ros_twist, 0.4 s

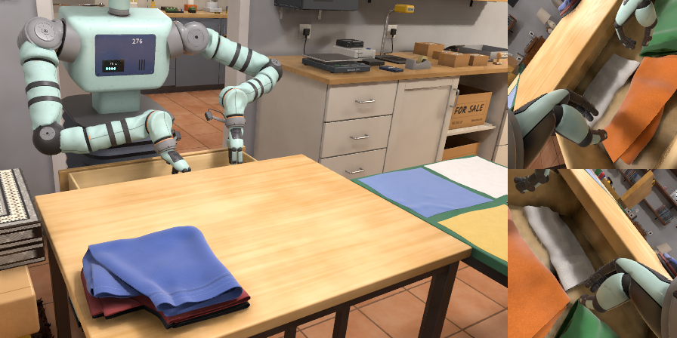R 426 55 722, 1 0 -100, 96 27 1, 14, tips 13 27 104, 18 53 105, 4 53 105. L 382 249 755, -15 3 -99, -97 20 16, 26, tips 12 -20 104, 18 -59 105, 3 -59 105. Base. Camera 1620 -455 1311, -78 50 -37, 51 86 6

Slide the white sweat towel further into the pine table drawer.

right_twist: {linear: {x: 0.029, y: 0.114, z: -0.043}, angular: {x: 0.00, y: -0.05, z: -0.22}}
right_gripper: {position: 0.008}
right_thumb: {thumb_x: 0.000, thumb_y: 0.009, thumb_z: -0.002}
right_index: {index_x: 0.000, index_y: -0.009, index_z: 0.001}
right_middle: {middle_x: 0.000, middle_y: -0.007, middle_z: 0.000}
left_twist: {linear: {x: 0.000, y: 0.001, z: 0.000}, angular: {x: 0.00, y: 0.00, z: 0.00}}
left_gripper: {position: 0.026}
left_thumb: {thumb_x: 0.000, thumb_y: 0.000, thumb_z: 0.000}
left_index: {index_x: 0.000, index_y: 0.000, index_z: 0.000}
left_middle: {middle_x: 0.000, middle_y: 0.000, middle_z: 0.000}
cmd_vel: {linear: {x: 0.000, y: 0.000}, angular: {z: 0.000}}
